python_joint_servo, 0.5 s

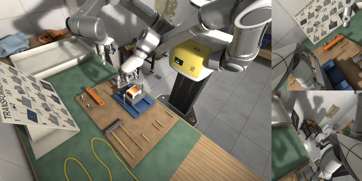R joints 123 58 -121 83 -51 113 -1, 534 -270 180, 0 0 -100, -84 -55 0, 103, tips 9 -9 133, 26 111 135, 7 111 135, -11 44 71. L joints 138 32 -114 122 81 -54 120, 543 -85 132, 1 0 -100, -100 0 -1, 64, tips 10 5 134, 17 -102 135, 7 -48 68, -11 -47 60. Torso joints 563. Base. Camera 844 303 602, -46 -49 -74, -75 66 3
right.servo_j([2.141, 1.010, -2.105, 1.444, -0.899, 1.974, -0.014])
right.gripper.move(0.103)
right.move_thumb(0.009, -0.009, 0.133)
right.move_index(0.026, 0.111, 0.135)
right.move_middle(0.007, 0.111, 0.135)
right.move_ring(-0.011, 0.044, 0.071)
left.servo_j([2.414, 0.557, -1.982, 2.136, 1.415, -0.948, 2.090])
left.gripper.move(0.064)
left.move_thumb(0.010, 0.005, 0.134)
left.move_index(0.017, -0.102, 0.135)
left.move_middle(0.007, -0.048, 0.068)
left.move_ring(-0.011, -0.047, 0.060)
torso.move(0.563)
base.move(0.000, 0.000, 0.000)

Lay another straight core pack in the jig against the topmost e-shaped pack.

right.servo_j([2.141, 1.010, -2.105, 1.445, -0.899, 1.974, -0.013])
right.gripper.move(0.104)
right.move_thumb(0.008, -0.009, 0.133)
right.move_index(0.026, 0.111, 0.136)
left.servo_j([2.385, 0.490, -2.019, 2.160, 1.367, -0.978, 2.260])
left.gripper.move(0.048)
left.move_thumb(0.010, -0.010, 0.136)
left.move_index(0.017, -0.088, 0.136)
left.move_middle(0.007, -0.047, 0.068)
